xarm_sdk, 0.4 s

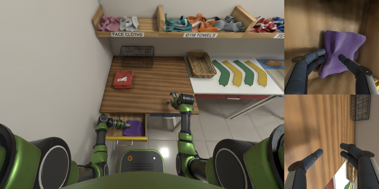R 560 -247 872, 78 9 -62, 62 -1 78, 43, tips 0 -31 146, 12 30 147, -12 30 147. L 375 134 692, 10 -39 -91, -6 -92 39, 32, tips 0 26 146, 12 -24 146, -12 -24 147. Base. Head 0 57. Camera 102 0 1639, 54 0 -84, 0 -100 0
right.set_servo_cartesian([559.7, -247.4, 872.0, 128.5, -3.6, 93.4])
right.set_gripper_position(293)
right.move_thumb(0.0, -31.0, 145.6)
right.move_index(11.5, 29.6, 146.6)
right.move_middle(-11.5, 29.6, 146.5)
left.set_servo_cartesian([375.2, 134.3, 691.8, 157.1, -6.6, -1.2])
left.set_gripper_position(218)
left.move_thumb(0.0, 25.5, 145.5)
left.move_index(11.5, -23.9, 146.4)
left.move_middle(-11.5, -24.1, 146.7)
base.move(0.0, 0.0, 0.0)
head.move(0.0, 57.2)

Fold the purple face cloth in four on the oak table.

right.set_gripper_position(294)
right.move_thumb(0.0, -31.0, 145.5)
right.move_index(11.5, 29.6, 146.5)
right.move_middle(-11.5, 29.7, 146.4)
left.set_servo_cartesian([374.9, 139.9, 695.5, 157.1, -6.6, -1.2])
left.move_thumb(0.0, 25.3, 145.5)
left.move_index(11.5, -23.7, 146.4)
